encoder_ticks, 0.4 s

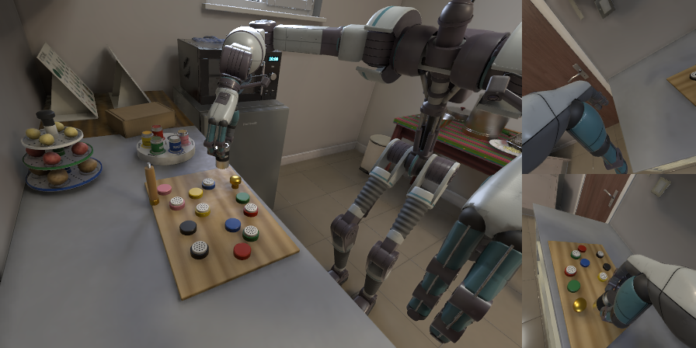R joints 107 72 -90 118 73 -48 18, 666 -279 959, 0 1 -100, 84 54 0, 31, tips 21 32 153, 29 85 154, 6 83 154. L joints 82 60 -42 115 56 -86 42, 721 318 1079, 0 0 -100, -100 0 0, 119, tips 22 14 152, 30 -130 154, 6 -130 154. Torso joints 454. Base. Camera 1030 312 1311, -56 -63 -53, -78 61 10
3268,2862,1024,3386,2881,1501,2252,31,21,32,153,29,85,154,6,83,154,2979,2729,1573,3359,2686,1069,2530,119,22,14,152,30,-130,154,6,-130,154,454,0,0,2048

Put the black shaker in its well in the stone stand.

3291,2943,1021,3306,3051,1511,2022,16,24,59,144,29,66,149,6,75,151,2981,2728,1573,3359,2686,1067,2529,119,22,14,152,30,-130,154,6,-130,154,454,0,0,2048
